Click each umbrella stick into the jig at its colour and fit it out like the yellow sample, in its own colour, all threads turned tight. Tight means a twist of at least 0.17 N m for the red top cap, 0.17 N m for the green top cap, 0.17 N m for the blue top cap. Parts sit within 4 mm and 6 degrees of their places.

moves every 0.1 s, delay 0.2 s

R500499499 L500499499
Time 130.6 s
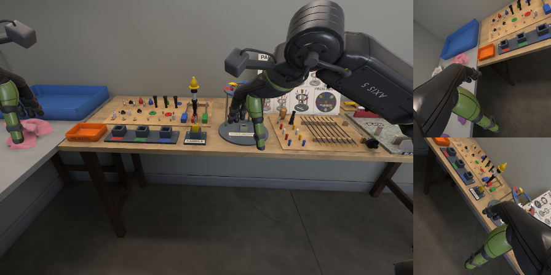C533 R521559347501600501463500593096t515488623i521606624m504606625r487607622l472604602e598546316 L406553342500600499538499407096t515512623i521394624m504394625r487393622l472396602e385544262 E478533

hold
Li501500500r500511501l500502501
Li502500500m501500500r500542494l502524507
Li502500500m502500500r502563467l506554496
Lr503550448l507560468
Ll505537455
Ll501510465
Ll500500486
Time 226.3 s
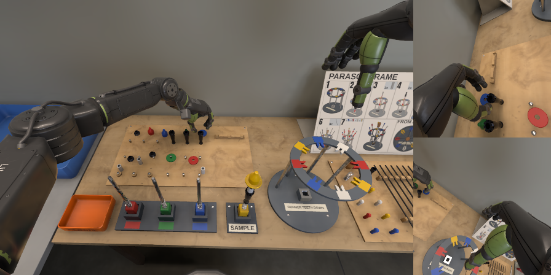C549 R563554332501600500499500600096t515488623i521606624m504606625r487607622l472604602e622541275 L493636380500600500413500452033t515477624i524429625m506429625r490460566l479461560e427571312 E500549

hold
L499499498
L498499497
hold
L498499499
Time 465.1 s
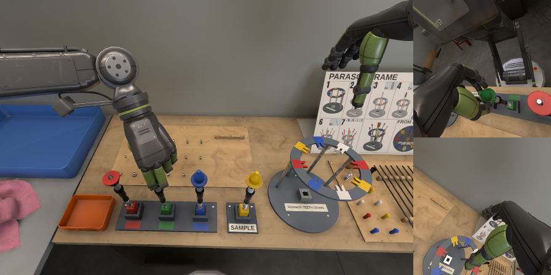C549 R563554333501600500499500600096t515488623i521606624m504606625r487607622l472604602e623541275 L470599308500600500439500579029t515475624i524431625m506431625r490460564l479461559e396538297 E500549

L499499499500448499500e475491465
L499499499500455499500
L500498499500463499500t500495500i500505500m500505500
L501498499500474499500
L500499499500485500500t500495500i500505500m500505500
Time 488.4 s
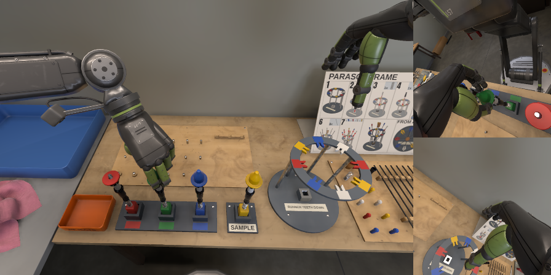C549 R563554333501600500499500600096t515488623i521606624m504606625r487607622l472604602e623541275 L469599308500600499433500574032t515477624i523430625m507430625r490460566l478461559e392539294 E500549

L499499499500501500500
hold
hold
hold
L501499500
L502499501t500495500i500504500m500505500
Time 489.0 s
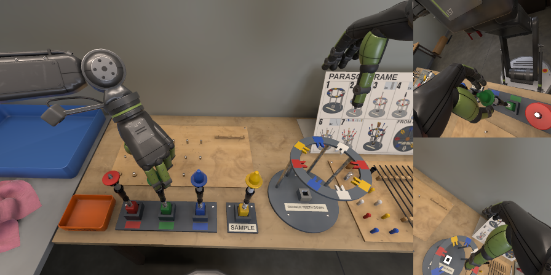C549 R563554333501600500499500600096t515488623i521606624m504606625r487607622l472604602e623541275 L469598308500600499433500574043t515483624i523424625m507424626r490460566l478461559e392539294 E500549

L501499501500499500500
Lt500495500i500504500m500505500
Li500501500m500502499
L499499498500501499500t500491498i500504499m500505498r500499498l501500499
L499499498500500499500t500496500i500504500m500505500r500499500l501500500
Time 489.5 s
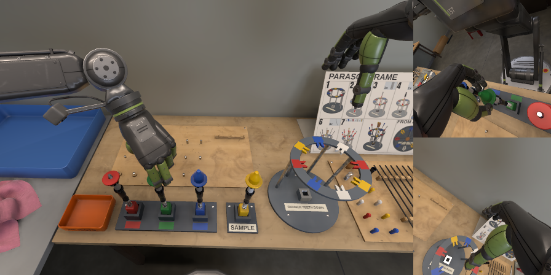C549 R563554333501600500499500600096t515488623i521606624m504606625r487607622l472604602e623541275 L470598309500600499432500573034t515477624i523428625m507429625r490460566l478461559e392539294 E500549

L499500499500499500500
Lt500504501i500503501m500503501r500500501
L500499499500501500500i500504500m500505500
Li500505500m500505500
L500499499501499500500i500505500m500505500
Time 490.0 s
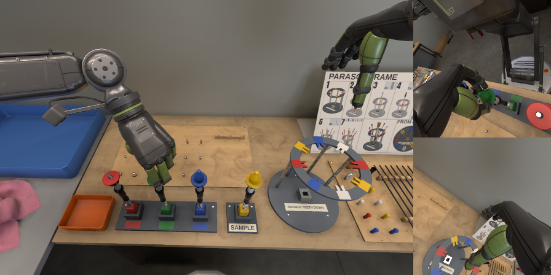C549 R563554333501600500499500600096t515488623i521606624m504606625r487607622l472604602e623541275 L470599309500600499432501573026t515475624i523433625m507435625r490459566l479461559e392539294 E500549

Li500505500m500499500
L499499499500499500500i500505500
Li500503500
Lt500489498i499504498m499507498r500500499l500500499
Lt501479494i498509496m499512495r500500497l500500497
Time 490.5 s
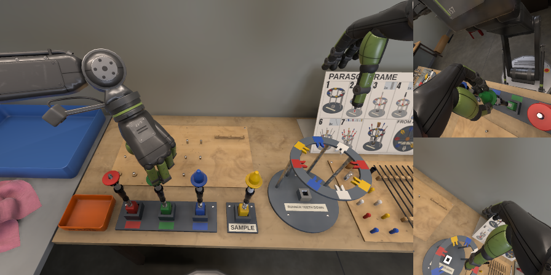C549 R563554333501600500499500600096t515488623i521606624m504606625r487607622l472604602e623541275 L470598309500600499431501573023t515476624i524440626m507437626r490460566l479461559e392539294 E500549

Lt501482495i499507497m499510496
L499499499500502500500t502483495i499509497m500507497r500500497
Lt502482495m500508497r500500497l501499498
Li498510497r500500497l501499498
L500499499r500500497l500499498
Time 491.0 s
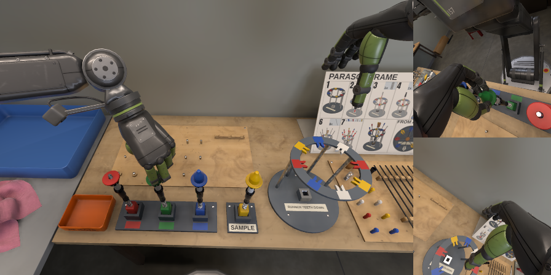C549 R563554333501600500499500600096t515488623i521606624m504606625r487607622l472604602e623541275 L470598309500600499432501574017t515473624i524440625m506441624r490460563l479460556e392540294 E500549

Lr500500497l500500498
hold
Lr500499497l500499498
hold
hold
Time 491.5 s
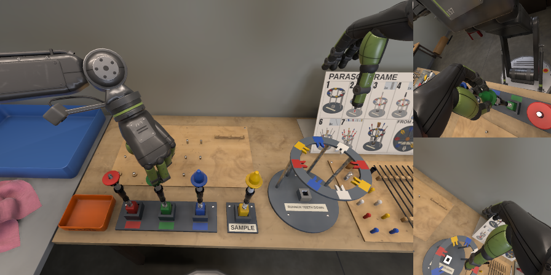C549 R563554333501600500499500600096t515488623i521606624m504606625r487607622l472604602e623541275 L470598309500600499433501574017t515473624i523440625m506441625r490460559l479460553e392540294 E500549

L500499500t501482495r499499499l500499499
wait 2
Lr500499499
Lt501486496i499508497m500506497
L497499499500502500500t500495499i500503499m500502499
L495499498t500501500i500499500m500499500r500501500
L495499498500497500500t500503500i500497500m500497500
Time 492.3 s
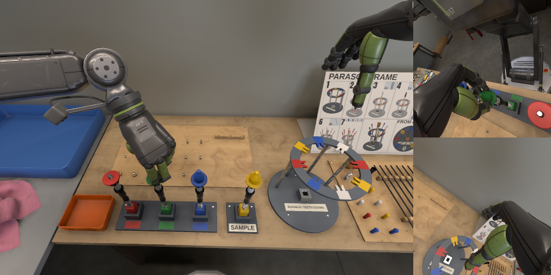C549 R563554333501600500499500600096t515488623i521606624m504606625r487607622l472604602e623541275 L470598309500600499433501574017t515473624i524440625m506441625r490458556l478458551e392540294 E500549

L497499498500492500500t500505500i499495500m500495500
L498500499501492500500t500505500i500491500m500491500r500500503l500500502
L499500499501495500500t500501500i500493500m500492500r500501504l501502505
Lt500498500m500495500r500501507l501503506
Ll500501503
